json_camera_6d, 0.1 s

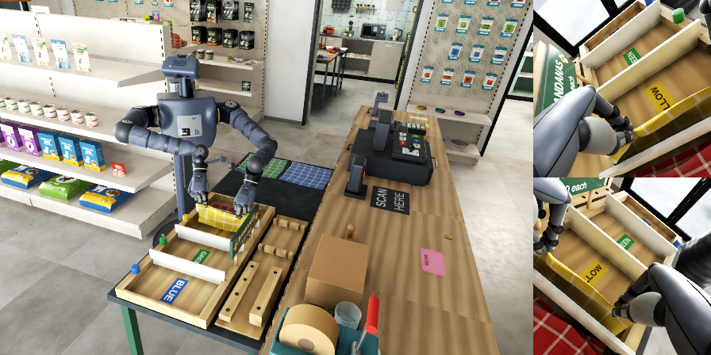R -259 113 1456, 12 85 51, -13 53 -84, 0, tips 15 43 126, 16 54 126, 6 45 63, -10 43 56, -22 42 50. L -113 155 1413, -11 83 55, 34 -49 81, 0, tips 17 -39 125, 22 -50 126, 7 -48 126, -10 -43 56, -22 -42 51. Base. Camera 929, 5 -87 -49
{"right": {"position": [-0.259, 0.113, 1.456], "rotation": [0.984, -0.032, -0.173, -0.131, 0.525, -0.841], "gripper": 0.000, "thumb": [0.015, 0.043, 0.126], "index": [0.016, 0.054, 0.126], "middle": [0.006, 0.045, 0.063], "ring": [-0.010, 0.043, 0.056], "little": [-0.022, 0.042, 0.050]}, "left": {"position": [-0.113, 0.155, 1.413], "rotation": [-0.936, -0.270, 0.226, 0.336, -0.489, 0.805], "gripper": 0.000, "thumb": [0.017, -0.039, 0.125], "index": [0.022, -0.050, 0.126], "middle": [0.007, -0.048, 0.126], "ring": [-0.010, -0.043, 0.056], "little": [-0.022, -0.042, 0.051]}, "base": [0.000, 0.000, 0.000]}

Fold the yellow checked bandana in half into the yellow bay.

{"right": {"position": [-0.263, 0.120, 1.450], "rotation": [0.985, -0.032, -0.169, -0.130, 0.508, -0.852], "gripper": 0.000, "thumb": [0.018, 0.070, 0.115], "index": [0.021, 0.028, 0.115], "middle": [0.007, 0.045, 0.063], "ring": [-0.010, 0.043, 0.056], "little": [-0.021, 0.041, 0.051]}, "left": {"position": [-0.116, 0.162, 1.407], "rotation": [-0.936, -0.269, 0.228, 0.335, -0.474, 0.814], "gripper": 0.000, "thumb": [0.017, -0.063, 0.115], "index": [0.020, -0.038, 0.120], "middle": [0.005, -0.036, 0.119], "ring": [-0.011, -0.042, 0.056], "little": [-0.021, -0.041, 0.051]}, "base": [0.000, 0.000, 0.000]}
